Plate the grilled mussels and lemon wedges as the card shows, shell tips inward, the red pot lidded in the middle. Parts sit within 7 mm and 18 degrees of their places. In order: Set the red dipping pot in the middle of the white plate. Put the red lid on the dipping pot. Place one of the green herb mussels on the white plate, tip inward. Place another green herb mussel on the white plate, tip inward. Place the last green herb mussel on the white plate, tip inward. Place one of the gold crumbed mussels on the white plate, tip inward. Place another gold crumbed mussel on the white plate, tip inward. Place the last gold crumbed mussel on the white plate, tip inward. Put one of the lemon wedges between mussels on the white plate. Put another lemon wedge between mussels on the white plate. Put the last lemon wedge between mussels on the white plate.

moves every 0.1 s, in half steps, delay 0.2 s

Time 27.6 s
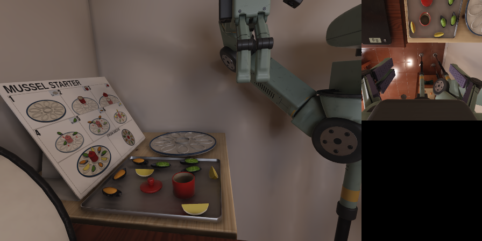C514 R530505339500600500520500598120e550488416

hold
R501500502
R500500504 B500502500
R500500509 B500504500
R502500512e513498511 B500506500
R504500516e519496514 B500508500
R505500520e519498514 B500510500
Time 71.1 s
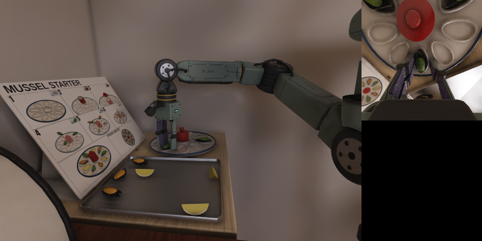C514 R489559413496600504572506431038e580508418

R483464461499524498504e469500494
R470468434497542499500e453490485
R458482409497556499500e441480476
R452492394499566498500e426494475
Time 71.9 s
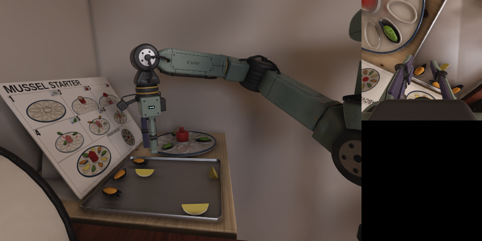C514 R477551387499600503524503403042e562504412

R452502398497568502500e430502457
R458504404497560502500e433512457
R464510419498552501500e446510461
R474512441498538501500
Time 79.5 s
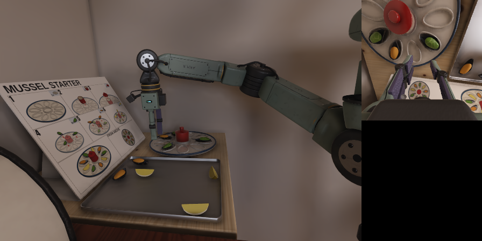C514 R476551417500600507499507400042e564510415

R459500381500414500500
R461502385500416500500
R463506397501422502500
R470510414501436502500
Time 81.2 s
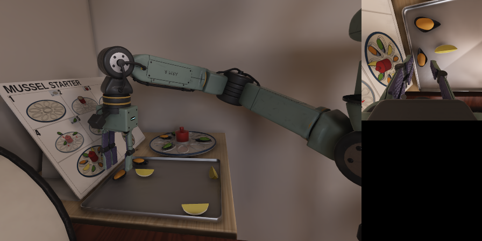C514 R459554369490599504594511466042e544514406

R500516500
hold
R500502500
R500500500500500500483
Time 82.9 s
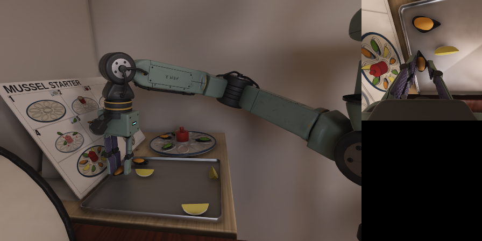C514 R460556369490599503594511466027e544516407

hold
hold
R506494506
R515488515500498500500
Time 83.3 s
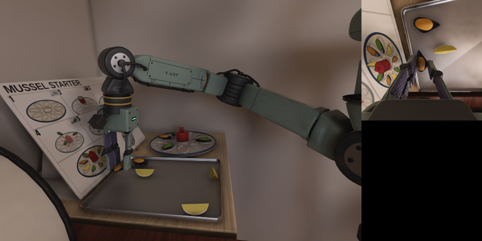C514 R460554369490599503594510466027e544515407

R535482533501492502500
R554478552501488502500
R568482565500488500500
R576492570500486500500
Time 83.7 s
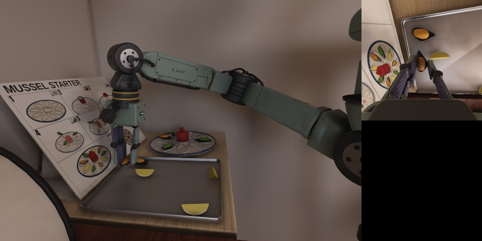C514 R465551374489599504595512470027e548514409

R577498572500486500500
R579500575500486500500e598504532
R574500571500484500500e600494522
R573502569500484500500e593506519
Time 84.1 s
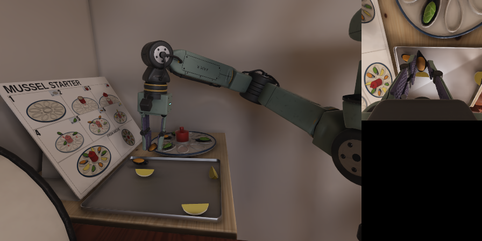C514 R482549390488599503597513480027e567516418

R567508563500488500500
R557512553500490500500
R540514539500492500500
R524512523500496500500e537498500
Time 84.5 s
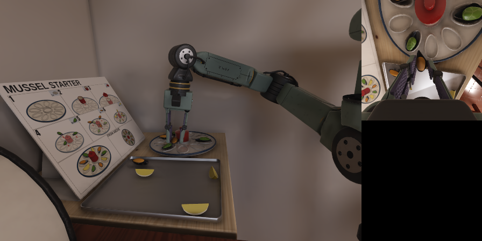C514 R497550404486599501599514490027e587518423

R514510513e527480494
R506504506502498499500e513482495
Re505490497
hold
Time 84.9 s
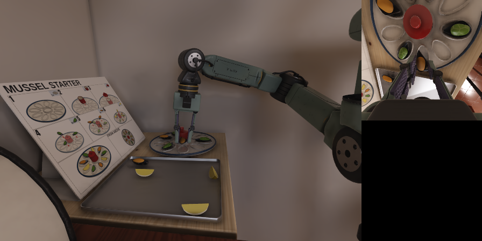C514 R502552409486599501599514493027e596518423

hold
R499512498
R499524498
R500528500
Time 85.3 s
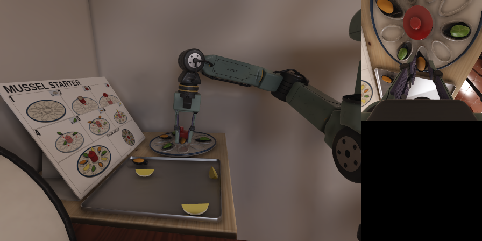C514 R502553409486599501599514494027e596517423

R502522499
R502514499
R500506500498502501511
hold
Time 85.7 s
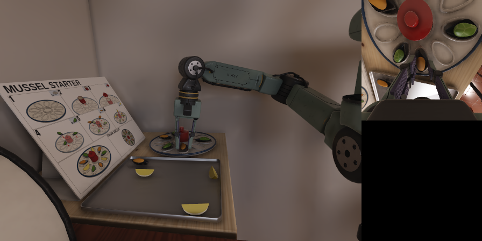C514 R502558409486599501599514494027e597520423

R500500500500500500500
R500500500
R500498500
R500494500
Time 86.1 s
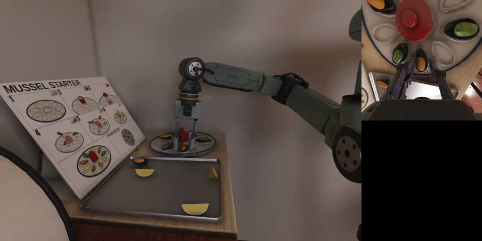C514 R502558409486599501599514493038e597520423

R497484499500498500500
R487472493499488498500
R475464484501474497500
R456472474502452495500
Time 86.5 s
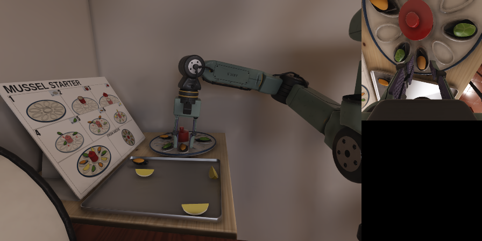C514 R502556409486599501599514495038e597519423

R439484465502436492500
R429494459502426492500
R426498457503422494500e408486478
R428500458506422494500e414472470
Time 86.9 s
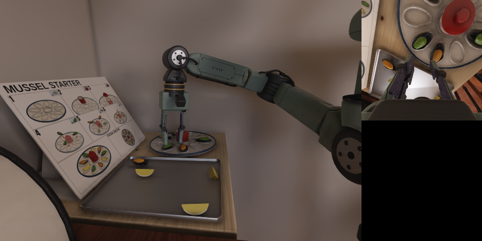C514 R491551402491600497594509534038e583517422

R431500458506426494500e415482467
R436506460505432497500
R447510467506442499500
R462510478504458500500
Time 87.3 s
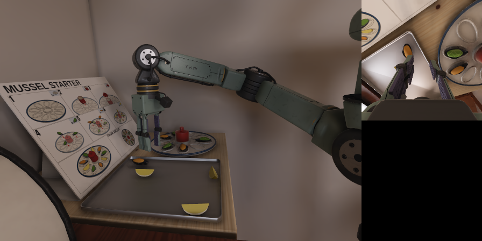C514 R475551393499600497560503580038e563514416

R475510484503472501500
R486508492502486499500
hold
R500500500501500502500
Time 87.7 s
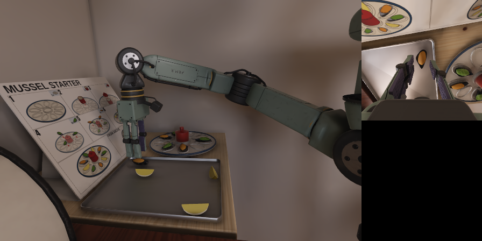C514 R468553388500600500534500594038e552515412

R501500502
hold
hold
hold
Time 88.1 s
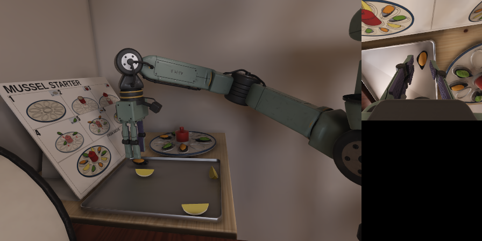C514 R467553388500600500534500594038e552515412

R499514498500506500504
R501526497499510498500
R501530497
R500524500500502500500
R500514500
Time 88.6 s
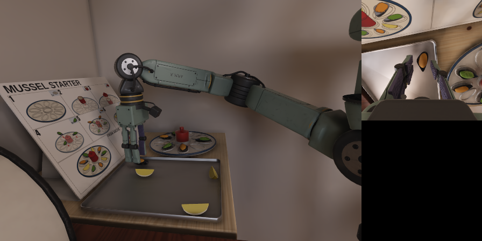C514 R467557388501600500538500593042e552517412

R500506500500500500483
hold
R500502500
hold
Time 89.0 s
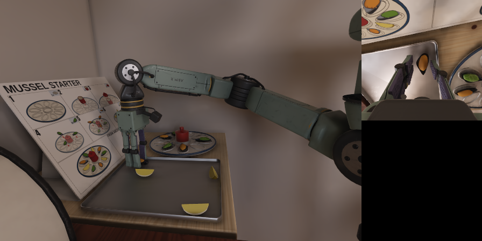C514 R467560388500600500538500592040e552518413

R500500500
hold
R500498500
R500490500
R501478502500504500500
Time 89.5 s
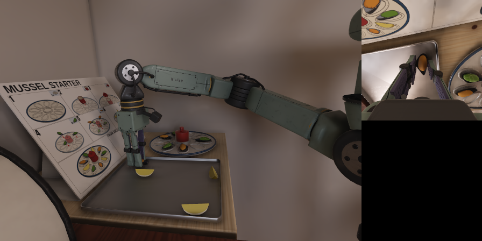C514 R467560388500600500538500592027e552518413

R510456510500514500500
R522434522500528500500
R538428539500548500500
R553436553502568499500
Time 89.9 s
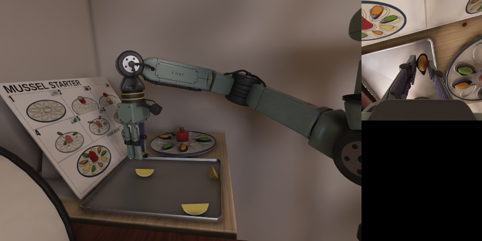C514 R469553390500600500545500589027e552516412

R560458563502578499500
R564478565501582497500
R563494568501582497500
R562500566501580497500
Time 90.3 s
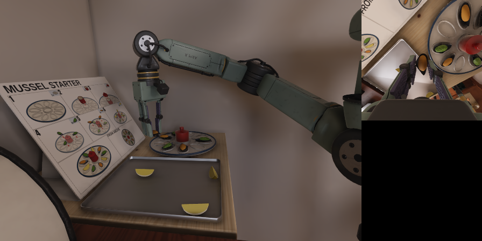C514 R479541399500600501578499562027e563508414

R563500563500580496500
R564500565500584496500e563480502
R561500564501582497500e562482500
R562500566501580497500e555504508
